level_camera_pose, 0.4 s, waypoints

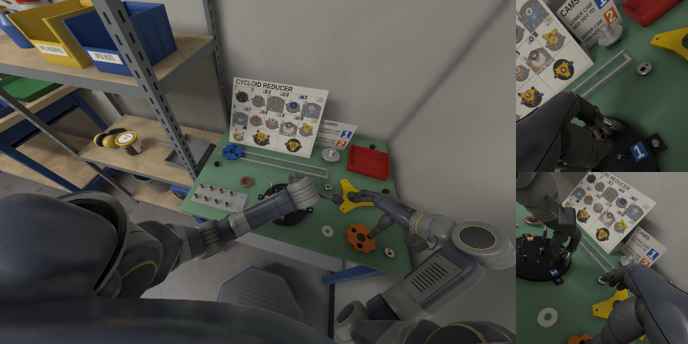R 326 516 205, -23 97 10, -23 -16 96, 96, tips 15 -12 123, 21 106 124, 4 106 125, -13 107 122, -28 104 102. L 161 601 324, 0 100 0, -27 0 -96, 3, tips 15 -37 124, 23 -54 125, 6 -55 125, -11 -43 56, -22 -42 51. Base. Head 16 54. Camera 643, 0 81 59, 100 0 0
R582629301477597510477484596096t500500500i500500500m500500500r500500500l500500500 L540650331500600500473500404003t500500500i500500500m500500500r500500500l500500500 B500500500 E500500

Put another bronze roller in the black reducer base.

L540652331500600500473500404000t500494498i500503499m500504498
